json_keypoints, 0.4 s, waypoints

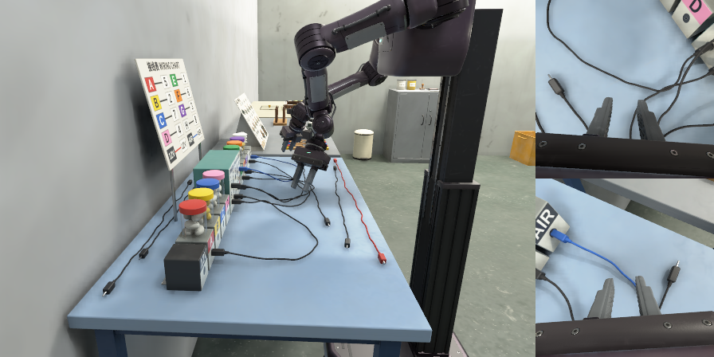R 422 -447 79, 30 -45 -84, -84 -54 -1, 28. L 375 71 81, 35 42 -84, 82 -57 5, 32. Base. Camera 407 1150 462, 6 -95 -31, -100 -6 0
{"right": {"points": [386.7, -393.1, 179.9, 442.4, -434.5, 79.2, 402.0, -460.4, 78.9]}, "left": {"points": [333.8, 20.5, 181.6, 396.7, 56.6, 82.5, 354.0, 86.0, 79.8]}, "base": [0.0, 0.0, 0.000]}

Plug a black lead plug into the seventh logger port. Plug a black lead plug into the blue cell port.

{"right": {"points": [354.1, -403.4, 178.3, 383.9, -466.7, 77.9, 336.2, -470.9, 77.8]}, "left": {"points": [275.6, 61.5, 179.9, 316.9, 122.1, 81.4, 265.6, 129.0, 77.8]}, "base": [-0.1, 0.1, 0.000]}
